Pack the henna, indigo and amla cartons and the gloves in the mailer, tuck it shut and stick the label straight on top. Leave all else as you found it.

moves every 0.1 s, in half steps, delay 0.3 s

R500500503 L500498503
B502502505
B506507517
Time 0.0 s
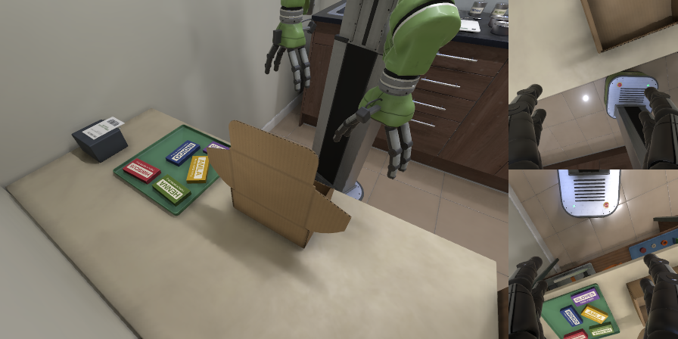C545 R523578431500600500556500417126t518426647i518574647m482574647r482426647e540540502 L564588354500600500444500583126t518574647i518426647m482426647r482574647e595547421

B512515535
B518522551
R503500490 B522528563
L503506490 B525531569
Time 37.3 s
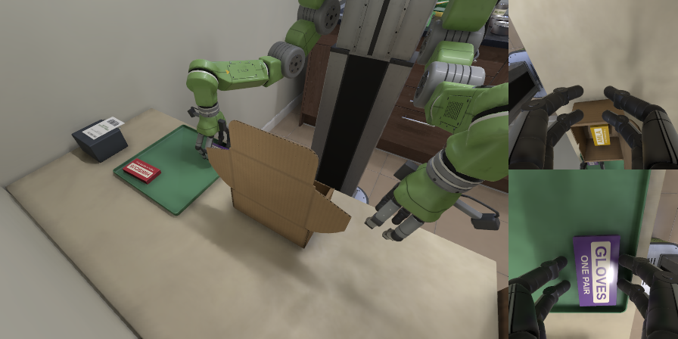C545 R466630404501600500553499585065t518459646i518540647m482541647r482460646e525574452 L562598315485598514431500428025t518521647i518479646m482479646r482521646e602560372

hold
hold
R502500501
hold
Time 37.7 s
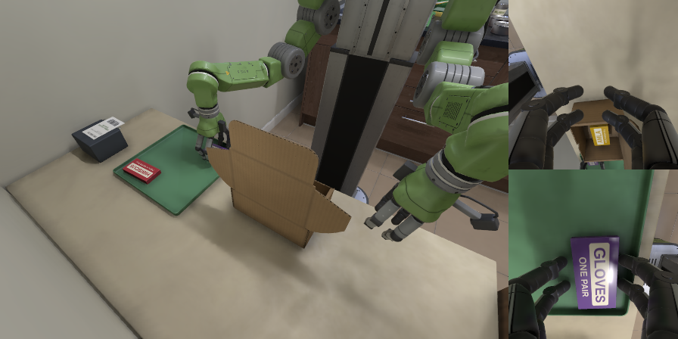C545 R466630404500600500553500585065t518459646i518540646m482541647r482460646e525574453 L562598315485598514431500428025t518521647i518479646m482479646r482521646e602560372

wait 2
Rt500506500i500494500m500495499r500506500
Rt500511500i500489500m500489499r500511500
Rt500503500i500495500m500495499r500505500
Rt500508499i500488498m500488498r500512498
Rt500514497i500479495m500479495r500520495
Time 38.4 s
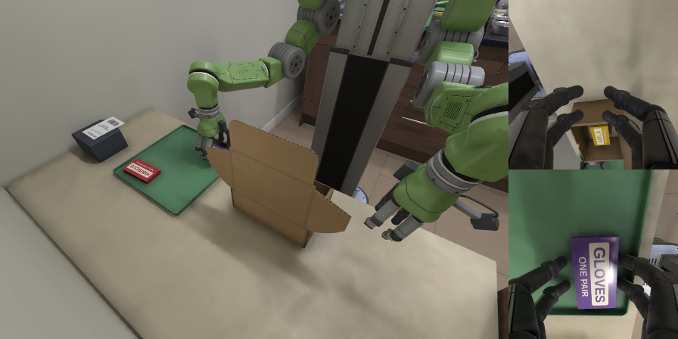C545 R466630404500600500553500585061t518462646i518538646m482539647r482462646e525574453 L562598315485598514431500428025t518521647i518479646m482479646r482521646e602560372

Rt500518496i500475494m500475494r500525494
hold
Rr500524494
hold
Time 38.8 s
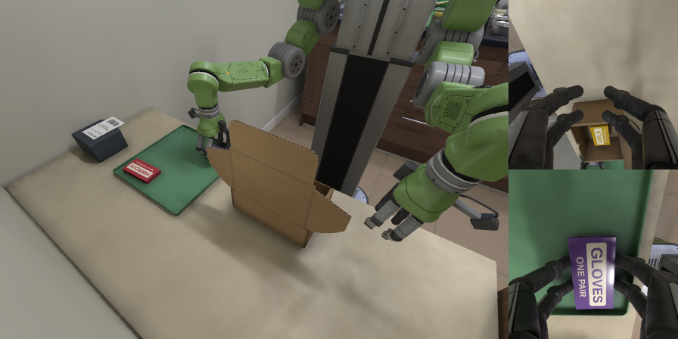C545 R466630404500600500553500585051t518466646i518533646m482534646r482467646e525574453 L562598315485598514431500428025t518521647i518479646m482479646r482521646e602560372

hold
R502490501
R503480500
R509464494
R516450484
R526440470500502500500
R537438455
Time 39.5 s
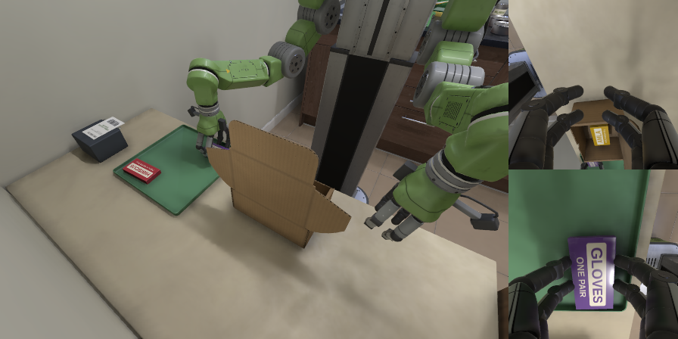C545 R466627403500600500553500585051t518466646i518533646m482534646r482467646e525573453 L562598315485598514431500428025t518521647i518479646m482479646r482521646e602560372

R547438445
R551440438
R558446433500502500500
R560454430
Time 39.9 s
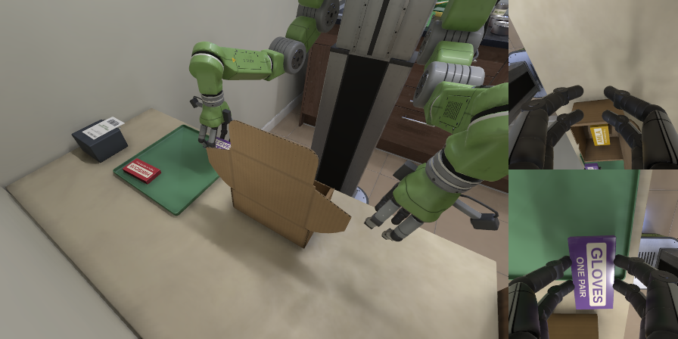C545 R473614395500600500554500584051t518466646i518533646m482534646r482467646e525568450 L562598315485598514431500428025t518521647i518479646m482479646r482521646e602560372

R561470428
R563482425498502499500
R566494424
R567498423
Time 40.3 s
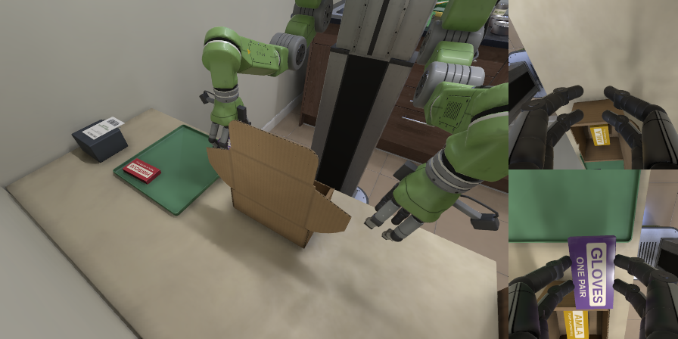C545 R485605380499600500554500584051t518466646i518533646m482534646r482467646e525564443 L562598315485598514431500428025t518521647i518479646m482479646r482521646e602560372

R569504424
R572506426
R571510435498502499500
R564510445
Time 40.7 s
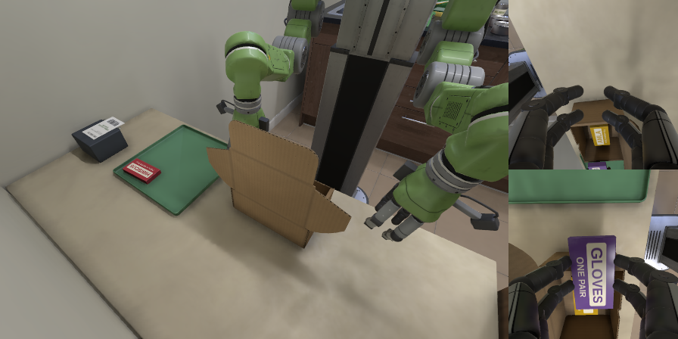C545 R499605364499600501555500583051t518466646i518533646m482534646r482467646e525564433 L562598315485598514431500428025t518521647i518479646m482479646r482521646e602560372

R548508460498500499500
R530506475
R513504489
hold
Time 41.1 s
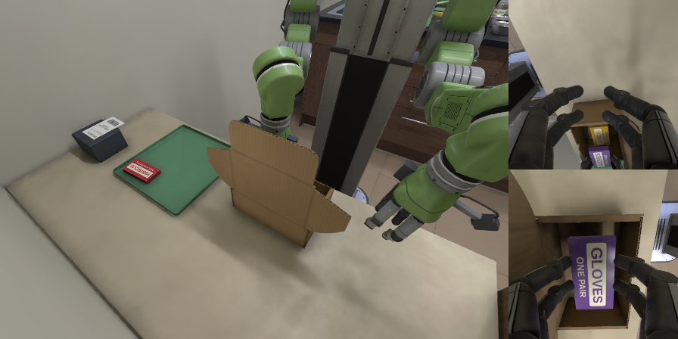C545 R513607351500600501556499583051t518466646i518533646m482534646r482467646e528564425 L562598315485598514431500428025t518521647i518479646m482479646r482521646e602560373

hold
hold
R500498503
hold
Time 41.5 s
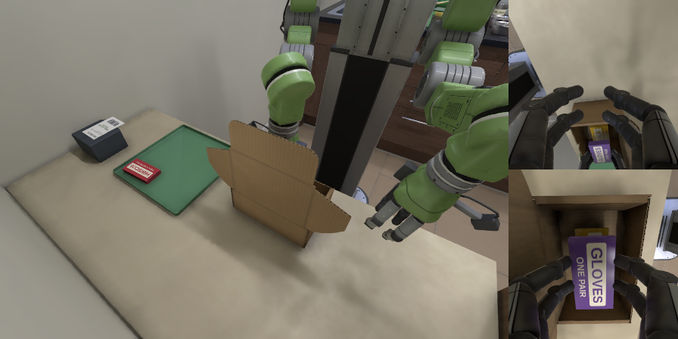C545 R513607350500600500556500583051t518466646i518533646m482534646r482467646e528565423 L562598315485598514431500428025t518521647i518479646m482479646r482521646e602560373

R500504503
R499514502
R496526502500502500500
R496538502
R498540503
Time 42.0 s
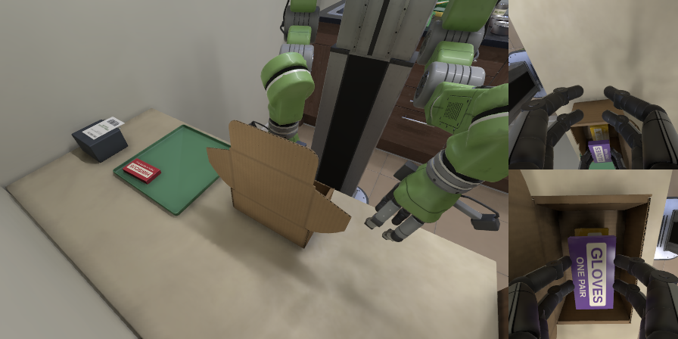C545 R513609350500600500556500583051t518466646i518533646m482534646r482467646e528566424 L562598315485598514431500428025t518521647i518479646m482479646r482521646e602560372

R498534503
R498522503t500508498i500488498m500488498r500512498
R499512502t500501500i500499500m500499500r500501500
R500506503t500499500i500501500m500501500r500499500
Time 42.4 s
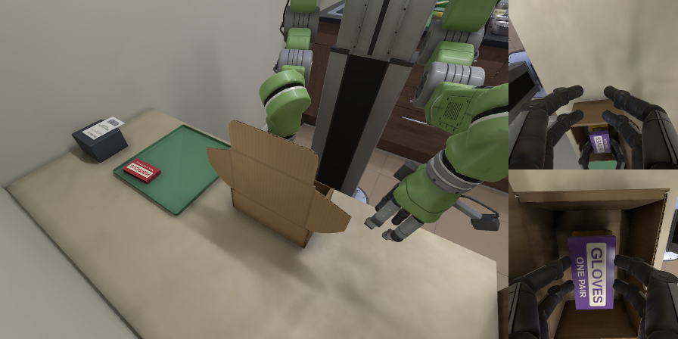C545 R513617351500600501556499583052t518466646i518533646m482534646r482467646e528569424 L562598315485598514431500428025t518521647i518479646m482479646r482521646e602560372

R500502503t500499500i500501500m500501500r500499500
Rt500498500i500501500m500501500r500499500
Rt500498500i500502500m500502500r500498500
Rt500495500i500505500m500505500r500495500
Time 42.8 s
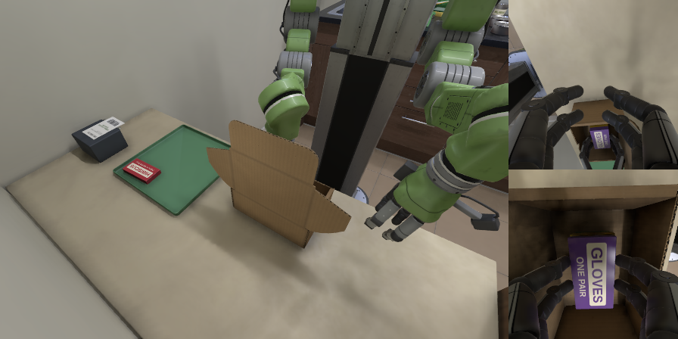C545 R513618351500600500556500583056t518464646i518536646m482536646r482464646e528570425 L562598315485598514431500428025t518521647i518479646m482479646r482521646e602560372

Rt500496500
Rt500498500i500503500m500503500r500497500
R500492503
R500480503
R495462507
